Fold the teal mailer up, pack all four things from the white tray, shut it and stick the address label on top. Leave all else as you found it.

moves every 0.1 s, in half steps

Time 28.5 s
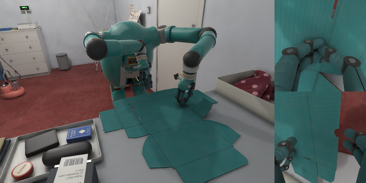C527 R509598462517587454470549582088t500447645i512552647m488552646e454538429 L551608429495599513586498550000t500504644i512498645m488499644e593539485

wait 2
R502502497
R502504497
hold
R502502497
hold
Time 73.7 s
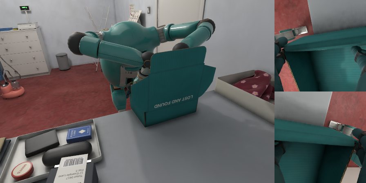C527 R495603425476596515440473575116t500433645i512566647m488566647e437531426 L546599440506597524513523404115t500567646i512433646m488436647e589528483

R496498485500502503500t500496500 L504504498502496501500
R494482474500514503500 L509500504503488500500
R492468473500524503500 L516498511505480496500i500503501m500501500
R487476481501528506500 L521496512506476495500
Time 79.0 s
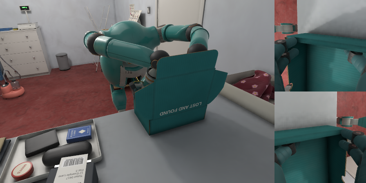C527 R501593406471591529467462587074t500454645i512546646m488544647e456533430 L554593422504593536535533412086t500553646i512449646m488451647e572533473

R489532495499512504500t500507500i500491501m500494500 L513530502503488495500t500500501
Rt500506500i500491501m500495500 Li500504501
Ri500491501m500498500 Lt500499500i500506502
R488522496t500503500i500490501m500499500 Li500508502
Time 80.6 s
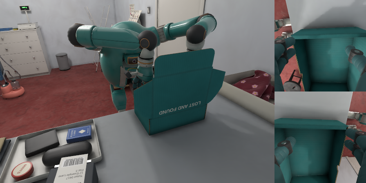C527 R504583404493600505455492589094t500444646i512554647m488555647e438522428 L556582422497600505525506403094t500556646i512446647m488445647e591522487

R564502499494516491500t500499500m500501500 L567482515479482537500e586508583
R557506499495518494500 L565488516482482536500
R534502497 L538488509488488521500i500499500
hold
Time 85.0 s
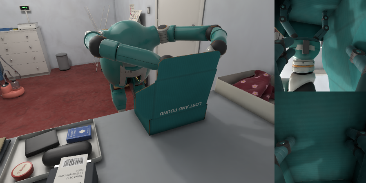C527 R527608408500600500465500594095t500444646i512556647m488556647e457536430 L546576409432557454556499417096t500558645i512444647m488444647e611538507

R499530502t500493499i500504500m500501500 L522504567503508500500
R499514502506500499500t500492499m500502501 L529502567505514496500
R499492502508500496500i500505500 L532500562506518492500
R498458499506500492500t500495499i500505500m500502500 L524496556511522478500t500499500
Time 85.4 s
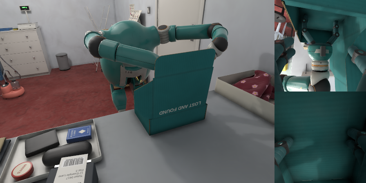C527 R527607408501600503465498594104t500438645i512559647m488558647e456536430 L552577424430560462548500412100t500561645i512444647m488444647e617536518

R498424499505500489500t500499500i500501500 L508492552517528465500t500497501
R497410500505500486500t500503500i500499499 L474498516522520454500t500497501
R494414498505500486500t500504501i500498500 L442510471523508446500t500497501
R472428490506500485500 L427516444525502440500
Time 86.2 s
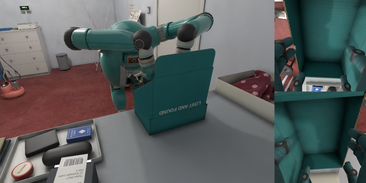C527 R513581404522597510465498594101t500441645i512558647m488559647e431526427 L536581414490599498535501406095t500557646i512444647m488444647e580520479

R420492475504500488500 L476570464508500479500
R417490469508500479500t500501501 L491594484
R416492456514500463500t500508501i500494500m500495500 L499600494
R417494447519500452500t500502500i500499500m500499500 L498590499
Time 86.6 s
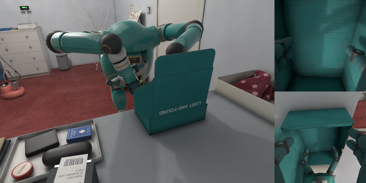C527 R496578397539591516464499593098t500442646i512557647m488558647e411530429 L533599409500600501535502406095t500557646i512444647m488444647e570530472

R417494444520500448500t500508501i500494501m500494501 L497568500
R438496442518500449500t500498500i500501500m500500499 L499544502
R474500436516500453500t500503500i500496500m500496500 L502528501
R513506443513500460500t500496499i500502499m500502499 L502526501
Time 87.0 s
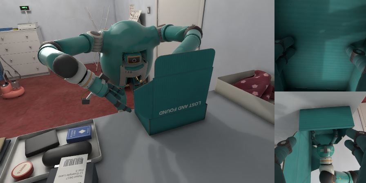C527 R484576384570566528464499593091t500446646i512554647m488554647e404541430 L532608408499600501535501406096t500557645i512444647m488444647e569535472

R552508475509500477500
R566504510m500502500e522504493
R534500539500504500500 Li500501500e498508496
R497500554500506500500 L502526504t500501500
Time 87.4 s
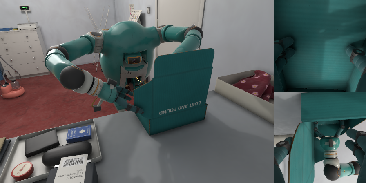C527 R494577385576558530464499593096t500443645i512556646m488556647e407544429 L532608408499600500535501406096t500556645i512443646m488443646e569535472

R489498561498510499500 L500526503501500498500
R504502564500512500500t500502500
R524498560500512500500 Lt500502501m500502501
R539498552500510500500t500506501
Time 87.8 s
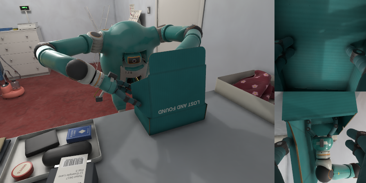C527 R494576398579558522473499596100t500439645i512556646m488556647e393540435 L532608408499600500535501406096t500556645i512443646m488443646e569534472

R554500538500510500500t500507501 Li500502501
R564500523500510500500t500507501
R570502508500508500500t500507501
R572502495500508500500t500506501 L502526501m500502501
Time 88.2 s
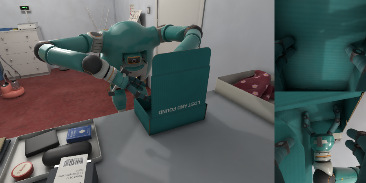C527 R506576404580558516481499598095t500444645i512556646m488556647e396539434 L532608408499600500535500406096t500557646i512444646m488444646e569534472

R566502475500510500500t500504501
R554502465500508500500 Lt500502500
R534504465t500499500
R518502471t500497500
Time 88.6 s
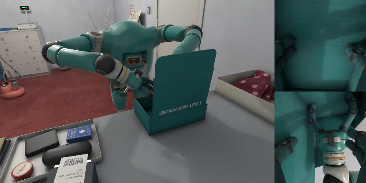C527 R518576399581558511487499599090t500449646i512556646m488556647e406540430 L532608408499600500535500406096t500557646i512444646m488444646e569534472

R507502483t500496500
R501502491t500495499
Rt500494499 Lt500502499
Rt500493499 Li500502501
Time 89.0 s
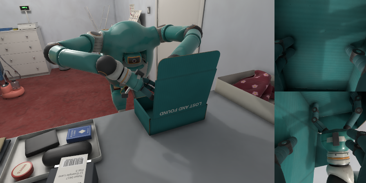C527 R519576397581558512487499599092t500447646i512556646m488556647e407541429 L532608408499600500535501406096t500557646i512444646m488444646e569534472

R497502500t500493499
R485502514500498500500t500493499 Lt500502500
R469502527500496500500
R450502536500494500500 Lm500502501
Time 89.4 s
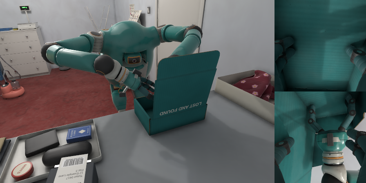C527 R515576400581558512485499599097t500442645i512556646m488556647e403540431 L532608408499600501535501406096t500557645i512444646m488444646e569534471

R438500537502490501500
R432500531500484507500e450480526 Lt500502501
R437498527497480515500e471476517 L502518501m500502502
R453496528495476528500t500502500e497468505 L502496501
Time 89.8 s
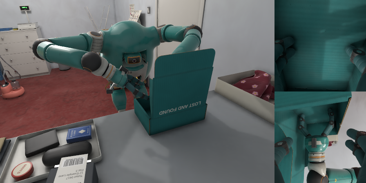C527 R500576408576562520475500597099t500440645i512556646m488556647e392536436 L532608408499600501535501406096t500557645i512444647m488444647e569534472

R456494525490474542500t500503501e512462496 L500464500m500502501
R433488505487484550500e510454502 L498420499t500499500i500499500m500501500
R409488487484496555500 L498396506m500499499
R398488478481500555500t500501500 L502396521497500505500
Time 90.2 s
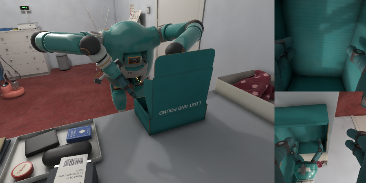C527 R485575409547586519464498593097t500442646i512556646m488556647e393527437 L532593409500600501535501406096t500558646i512445647m488446648e570526473

R406494478483500552500 L515416542495500511500m500498499
R426494480485500543500 L531450571495500518500
R449496486488500531500 L543478591493500524500
R475498494496500517500 L559490593492500526500
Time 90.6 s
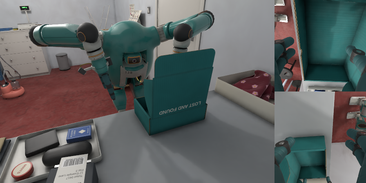C527 R467574405518598508465499594096t500443646i512556646m488556647e393522438 L538581423487599495535500406096t500558646i512444647m488444647e589518487

R493502500 L575494582492500526500
L590498563494502523500
L599500550493502520500
L598500552493500520500e559510605
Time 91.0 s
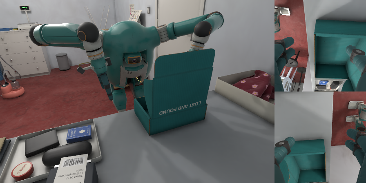C527 R466574404516598508465498594096t500443646i512556646m488556647e393522438 L556579437471595489535499406096t500558646i512444647m488444647e610521510

R500500500 L594500561493500520500
L588500566495500518500
L582500565495500518500
L565500553497500515500
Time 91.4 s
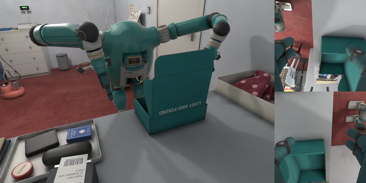C527 R466574405516598508465498594096t500443646i512556646m488556647e393522438 L576579451457589483535499406096t500558646i512444647m488444647e619523534

L547500538498500510500
L523500519
hold
hold
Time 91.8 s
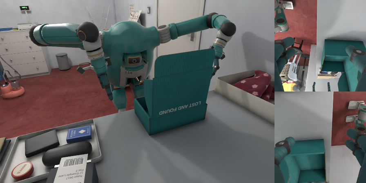C527 R466574404516598508465498594096t500443646i512556646m488556647e393522438 L582579456453586482535500406096t500558646i512444647m488444647e620524541

hold
hold
B502499500
B510494500
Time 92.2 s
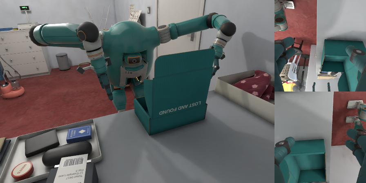C527 R466573404516598508465498594096t500443646i512556646m488556647e393522438 L582579456453587482535500406096t500558646i512444647m488444647e620524541

B523486500
B536479500
B542476500
B540476500
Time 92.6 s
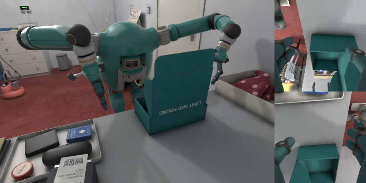C527 R463574385516598508465498594096t500443646i512556646m488556647e390522422 L579579437453587483535500406096t500558646i512444647m488444647e617524525

B531481500
L501498506 B517490500
hold
hold
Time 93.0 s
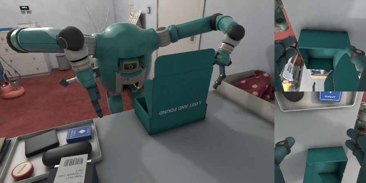C527 R462574378516598508465498594096t500443646i512556646m488556647e388522412 L577579430453587483535500406096t500558646i512444647m488444647e615524514

hold
hold
hold
hold
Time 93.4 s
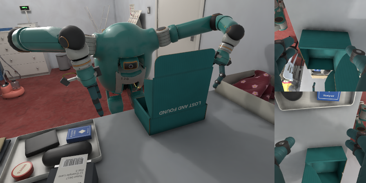C527 R462574379516598508465498594096t500443646i512556646m488556647e388522413 L577579430453587483535500406096t500558646i512444647m488444647e615524515

hold
R464514502498504506500t500504500i500495500m500496500
R428528501495508511500m500495500
R416534502492510514500t500504500i500494500
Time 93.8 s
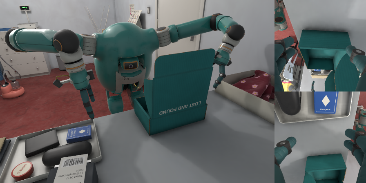C527 R452578379511599505469499595089t500446646i512552646m488552647e384523415 L577579430453587482535500406096t500558646i512444647m488444647e615524515

R418534501494510515500t500503500i500494500m500495500
R418532501494510515500m500495500
R424530500495508514500t500502500
R453520501497504508500t500503500
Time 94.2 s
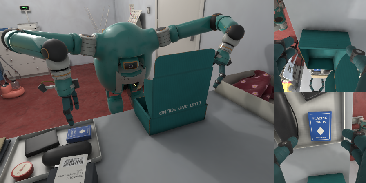C527 R435585379501600500476500597082t500449646i512547646m488548647e374523422 L577579430453587482535500406096t500558646i512444647m488444647e615524515

Rt500501500m500499500
R500500500t500504500i500496500m500496500
Rt500502500i500500501m500499500
Rt500505500i500497500m500497500
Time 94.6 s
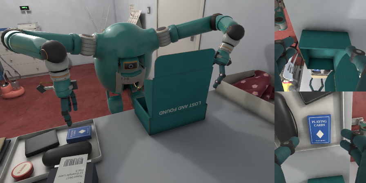C527 R434585379500600500476500597077t500452646i512546647m488546647e373524423 L577579430453587482535500406096t500558646i512444647m488444647e615524515

Rt500501500i500502500m500501500
hold
Rt500499500i500502500m500502500 L500498500
Rt500499500
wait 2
